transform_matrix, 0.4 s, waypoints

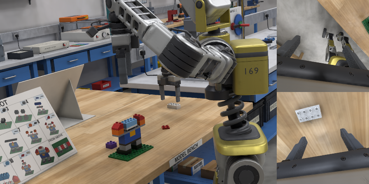R 225 -643 67, 0 1 -100, -78 62 1, 86. L 311 290 380, 0 0 -100, 0 -100 0, 110. Base. Camera 144 1558 628, 10 -97 -23, -99 -9 -8
right matrix: -0.624 -0.781 -0.003 0.225 -0.781 0.624 0.005 -0.643 -0.002 0.006 -1.000 0.067; gripper: 0.086
left matrix: 1.000 0.001 0.000 0.311 0.001 -1.000 -0.001 0.290 0.000 0.001 -1.000 0.380; gripper: 0.110
base: 0.000 0.000 0.000

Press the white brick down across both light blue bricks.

right matrix: -0.631 -0.776 0.003 0.212 -0.776 0.631 0.000 -0.701 -0.002 -0.003 -1.000 0.047
left matrix: 1.000 0.001 0.000 0.311 0.001 -1.000 0.000 0.290 0.000 0.000 -1.000 0.380
